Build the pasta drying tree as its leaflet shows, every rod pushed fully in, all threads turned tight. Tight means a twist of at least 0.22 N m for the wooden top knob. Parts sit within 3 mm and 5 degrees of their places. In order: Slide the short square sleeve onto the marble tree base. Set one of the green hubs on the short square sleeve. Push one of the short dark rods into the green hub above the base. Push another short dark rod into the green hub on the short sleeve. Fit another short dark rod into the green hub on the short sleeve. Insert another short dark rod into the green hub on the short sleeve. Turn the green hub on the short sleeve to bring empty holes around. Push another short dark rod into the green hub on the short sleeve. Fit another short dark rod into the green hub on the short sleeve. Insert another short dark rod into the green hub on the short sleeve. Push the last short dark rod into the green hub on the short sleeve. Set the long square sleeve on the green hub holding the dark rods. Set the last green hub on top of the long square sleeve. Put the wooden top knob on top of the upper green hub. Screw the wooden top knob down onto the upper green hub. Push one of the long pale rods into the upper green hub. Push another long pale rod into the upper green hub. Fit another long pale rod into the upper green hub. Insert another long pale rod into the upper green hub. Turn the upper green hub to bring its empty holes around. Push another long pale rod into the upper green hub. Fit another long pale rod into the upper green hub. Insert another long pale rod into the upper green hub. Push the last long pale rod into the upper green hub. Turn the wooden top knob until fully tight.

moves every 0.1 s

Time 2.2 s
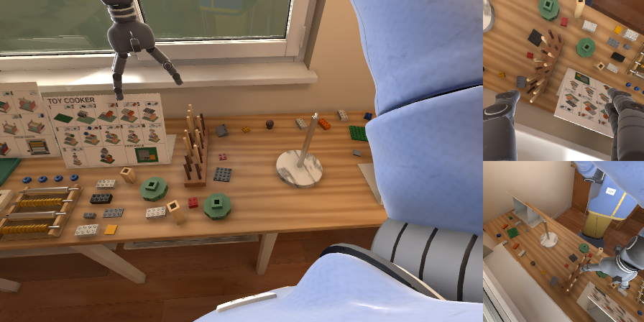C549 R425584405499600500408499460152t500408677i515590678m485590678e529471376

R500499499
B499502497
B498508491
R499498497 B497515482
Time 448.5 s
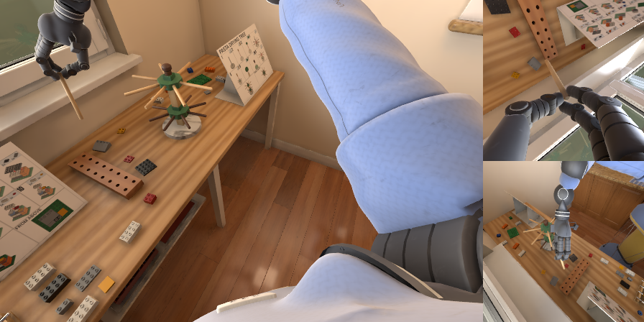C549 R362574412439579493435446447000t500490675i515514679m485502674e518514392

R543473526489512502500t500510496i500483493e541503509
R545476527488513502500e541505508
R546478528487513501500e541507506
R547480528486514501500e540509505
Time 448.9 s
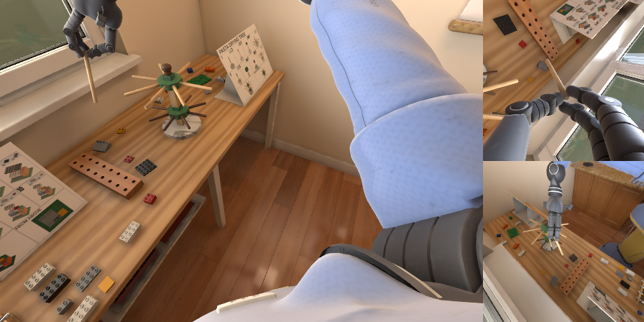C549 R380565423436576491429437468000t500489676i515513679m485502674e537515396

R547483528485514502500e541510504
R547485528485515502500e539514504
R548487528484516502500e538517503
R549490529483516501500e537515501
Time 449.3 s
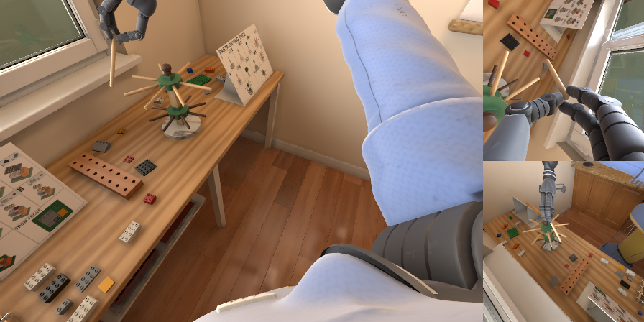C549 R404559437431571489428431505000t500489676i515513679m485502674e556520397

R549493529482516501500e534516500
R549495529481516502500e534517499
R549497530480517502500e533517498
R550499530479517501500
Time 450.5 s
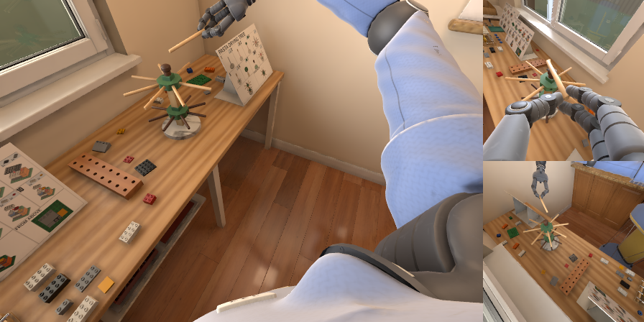C549 R467572476417553483470483594000t500489676i515513679m485502674e590543393

R533541519482510500500
R527546516483509500500e499517500
R522548513485508500500e499515500
R517547508488507500500
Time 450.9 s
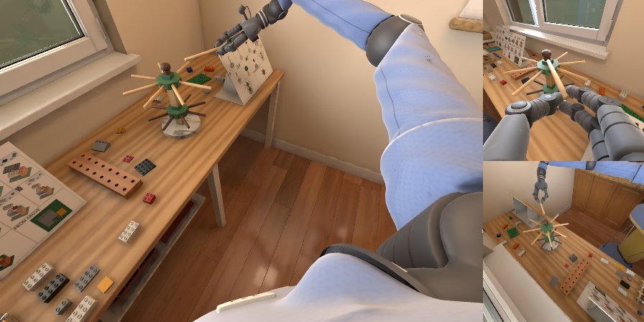C549 R479592483414548481483508598000t500489676i515513678m485502674e592550393

R507543502491505499500
R496536496494503499500
R489525493497502500500
R488517491
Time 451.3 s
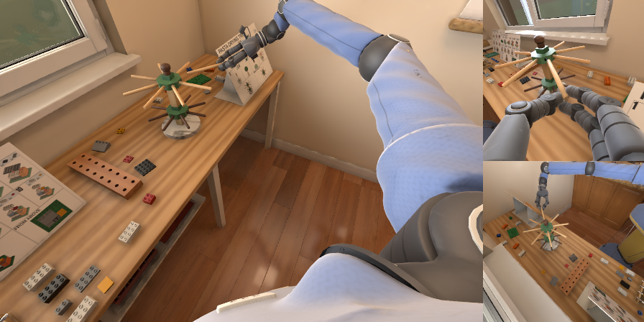C549 R477607482414547481487516598000t500489676i515513678m485502674e591560393

R490510492
R493504494
R497502496
R499499498
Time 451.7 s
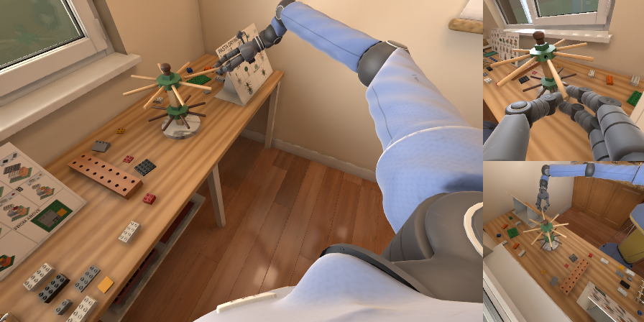C549 R475610481414547481487516598000t500489676i515513678m485502674e592563392

hold
hold
R499498498
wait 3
R498498497
R497498496
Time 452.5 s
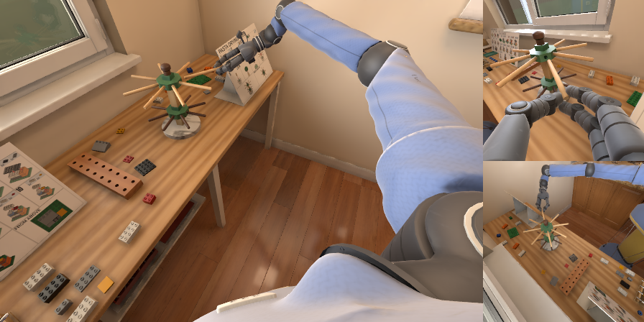C549 R475610481414547481487516598000t500489676i515513678m485502674e592563392

R496498495500499501500
R495497495499499501500
R494497495499499501500
R494498495
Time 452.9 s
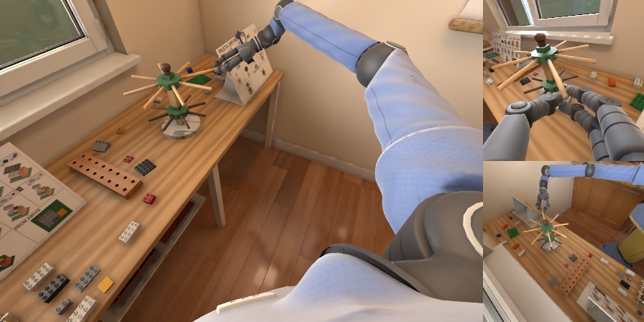C549 R473609480413545480485516598000t500489676i515513678m485502674e591564392

R495499495
R496498495
R496498496
R497499497t500510496i500482492
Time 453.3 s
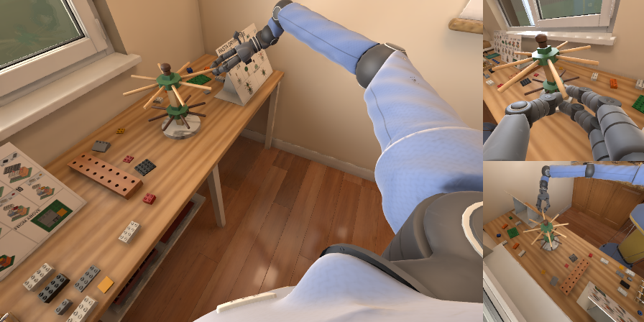C549 R471609478413545479485516598000t500489676i515513678m485502674e591565392

R497499497
R497498497
R497498497
R497498497
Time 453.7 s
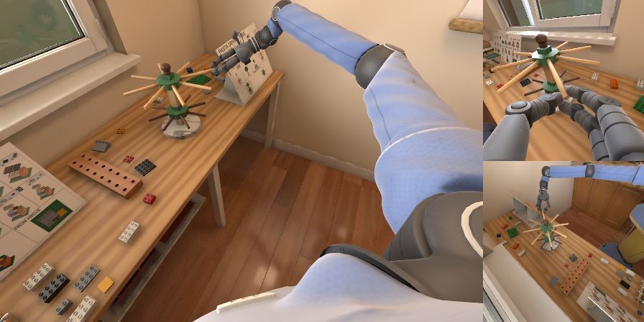C549 R470609478413545479485516598000t500489676i515513678m485502674e591565392

R497498497
R497498497
R496498496
R495498495
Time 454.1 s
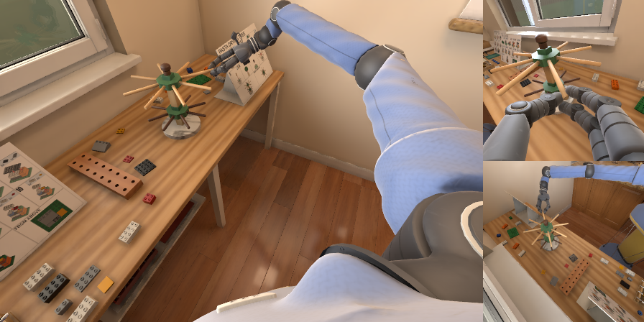C549 R469609477413545479485516598000t500489676i515513678m485502674e591566392

R495499496
R496499496
R496498496
R495498496
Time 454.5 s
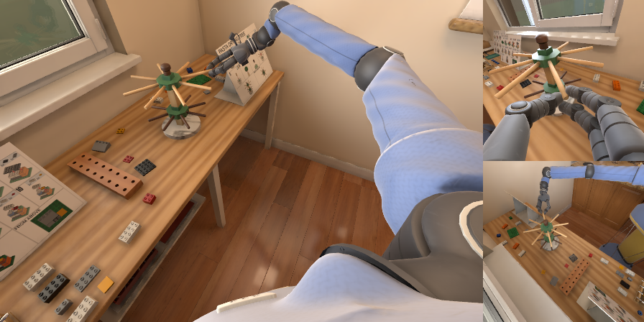C549 R467609476413545479485516598000t500489676i515513678m485502674e591567392

R495498495
R495498495
R495498496
R496499496
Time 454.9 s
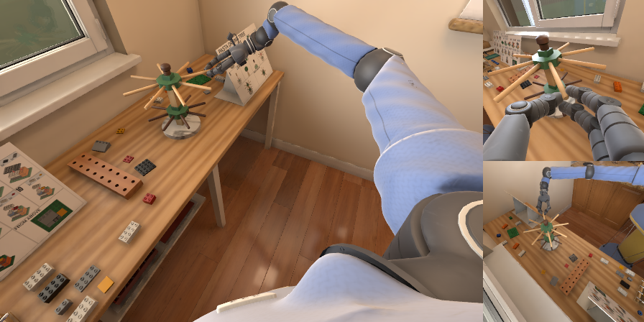C549 R465609475413545479485516598000t500489676i515513678m485502674e591568392

hold
R500498499
hold
hold
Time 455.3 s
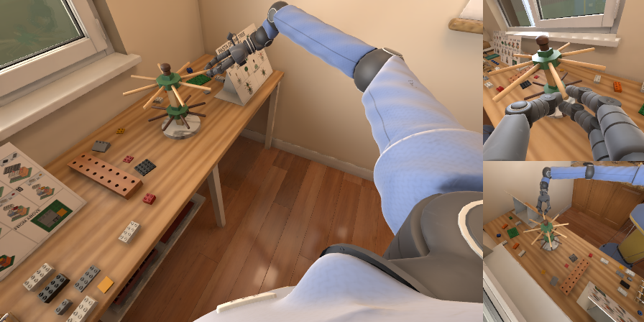C549 R465609475413545479485516598000t500489676i515513678m485502674e591568392

hold
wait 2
R499499498t500506498i500490496m500499500
Rt500501500i500499500m500499500
Rt500499500i500501500m500501500
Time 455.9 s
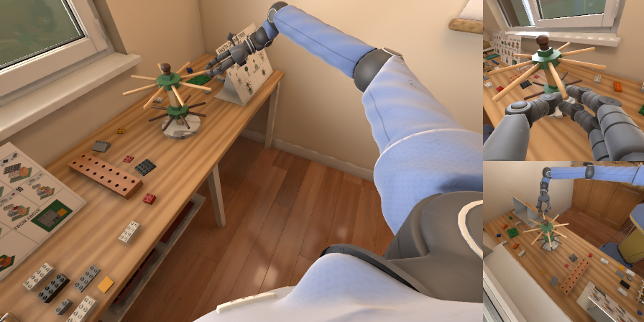C549 R465609475413545479485516598000t500488676i515513678m485502675e591568392

Rt500497500i500502500m500503500
Rt500496500i500503500m500504500
Rt500493500i500506499m500511501
Rt500493500m500512502
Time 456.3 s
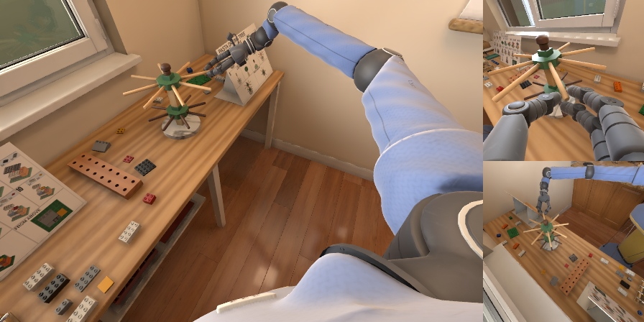C549 R465609475413545479485516598006t500484677i515517679m485506675e591568392

Rt500495500i500503500m500511503
Rt500498500m500507502
Ri500499500m500505502
R501496499m500503501
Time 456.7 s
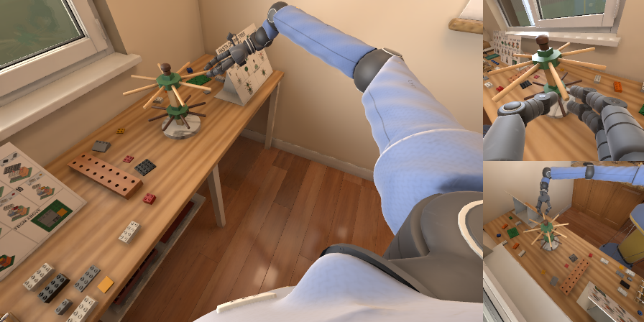C549 R465609475413545479485516598018t500479677i515520678m485518677e591568392

R505492501
R509488504
R513483506
R515479507
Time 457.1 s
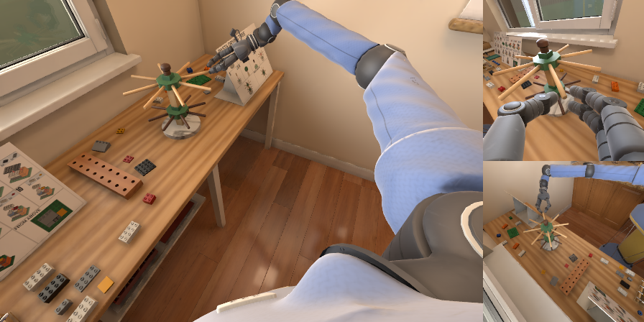C549 R469605477413545479485516598018t500479677i515520678m485519678e591565392

R516478508
R512482506500499500500
R506491502
hold
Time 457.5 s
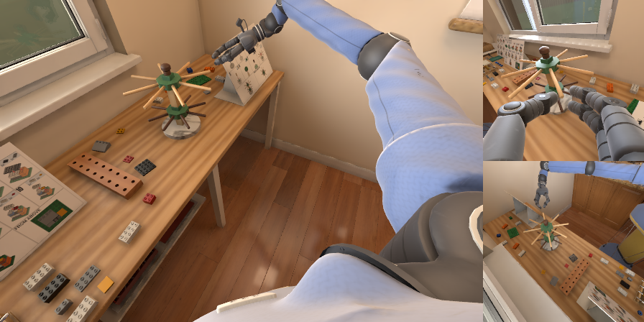C549 R474598480413545479485516597018t500479677i515520678m485519678e590559393

hold
hold
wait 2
R499498497
hold
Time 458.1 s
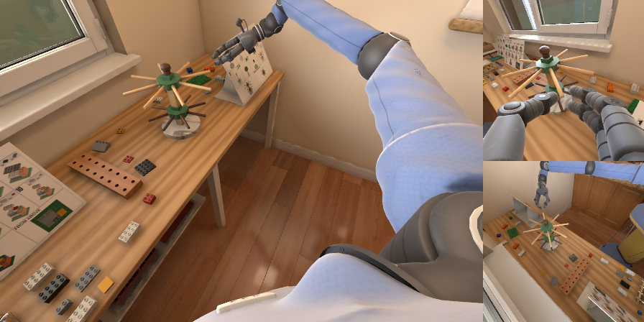C549 R474599480413545479484516597018t500479677i515520678m485519678e590559393

hold
R499499498
hold
R500498498t500497500i500503500m500504500
R504493501t500488500i500512500m500512500
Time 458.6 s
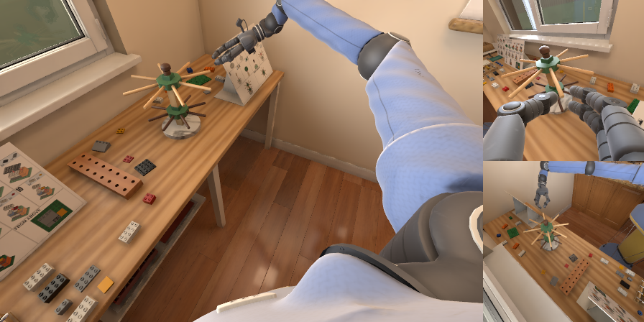C549 R475598480413545479484516597021t500477677i515521678m485521678e590559393

R508487503501500500500t500487500i500514500m500514500
R505485501506497499500t500490500
R498486497513494498500i500505500
R489487493519490497500
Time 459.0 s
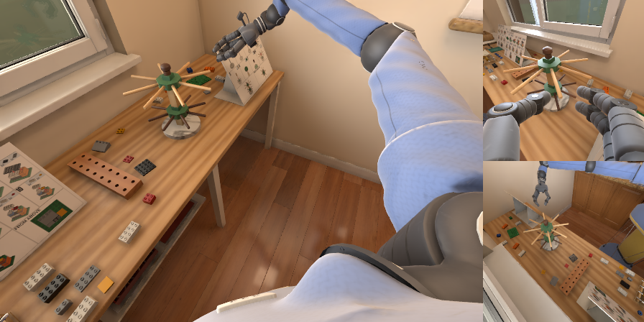C549 R476593481415549480479504598045t500466677i515533678m485533678e590554393

R485489490523487496500
R482490489525485495500
R482490489524484495500e488471504
R483490489523483495500
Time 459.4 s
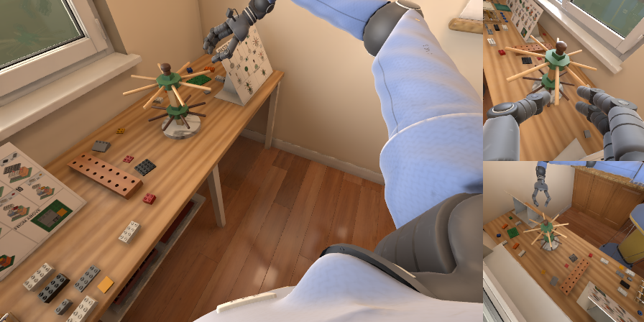C549 R468590477424562481456472585046t500465677i515533678m485534678e588543394

R484489489523483495500
R483490489523482494500
R482490489522481494500
R482490489521480494500
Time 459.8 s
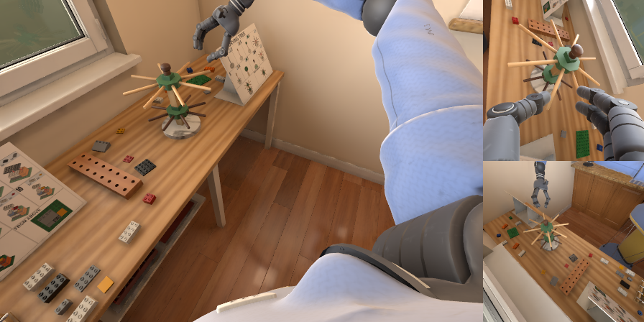C549 R461587473434573484432452556046t500465677i515533678m485534678e582531395

R482490489520479494500
R482489489519479494500
R482489489518479494500
R483490489517478493500
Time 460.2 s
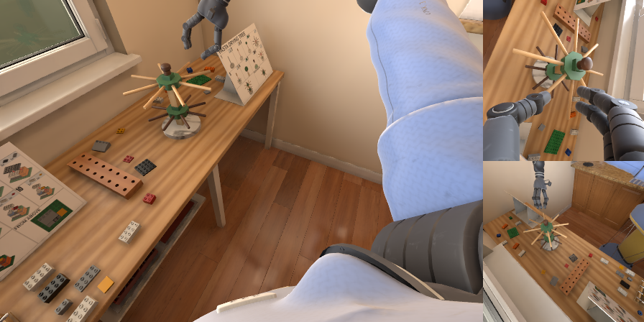C549 R454583469446583487416448516046t500465677i515533678m485534678e573519395

R482490489517477493500e468469497
R482490489516476493500
R483490489515476493500
R482490489514475492500
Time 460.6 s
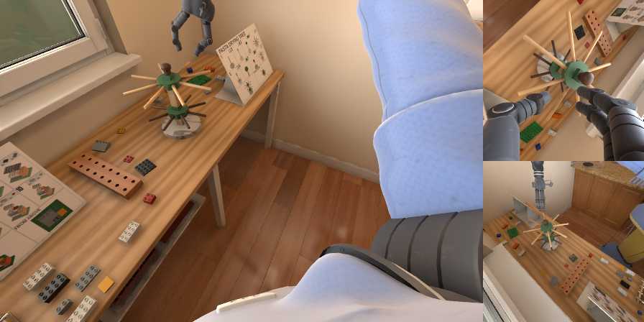C549 R447580465459591490414458472046t500465677i515533678m485534678e560505393

R482490489513475492500
R481490488512475492500
R482491489511474492500
R482490489510474491500e453476487
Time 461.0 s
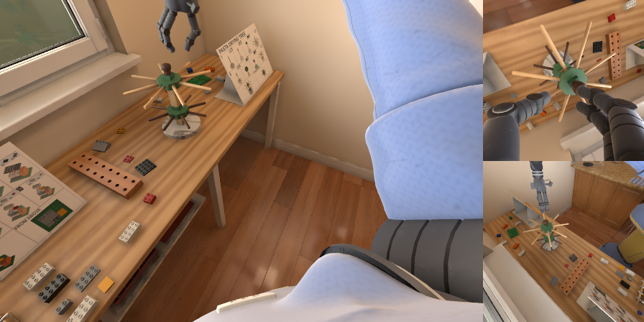C549 R439577461473596493429475434046t500465677i515533678m485534678e544493389

R482491489509474491500e452476485
R482491488508473491500e450479484
R482491489507473491500e449483482
R483491490506474491500
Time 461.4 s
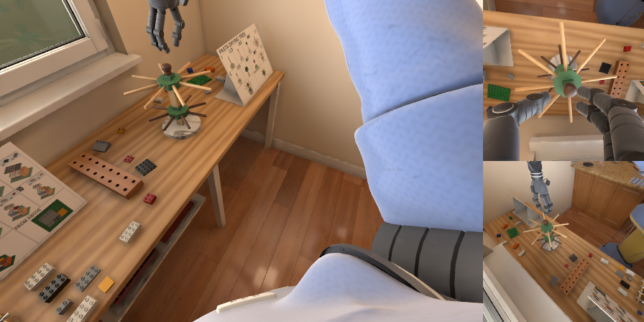C549 R433574457486599496455490411046t500465677i515533678m485534678e524483381

R484492490505476491500
R486498491504479492500
R489506492503483494500
R494513495502490496500
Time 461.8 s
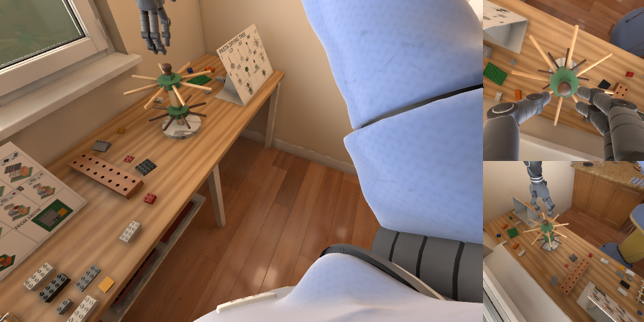C549 R427574454499600500487500401046t500465677i515533678m485534678e509478375

R497516497501496498500
R499513499
R500507498
R500501498
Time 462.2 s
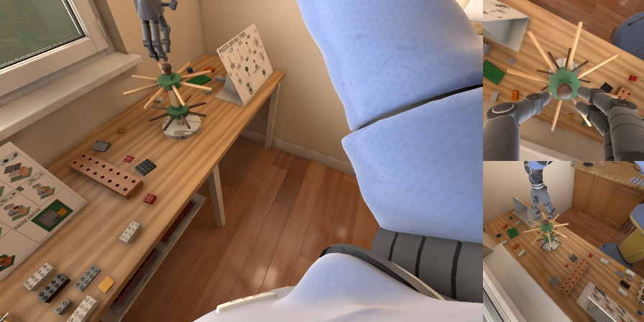C549 R427580454500600500489500401046t500465677i515533678m485534678e507481375

hold
hold
hold
hold
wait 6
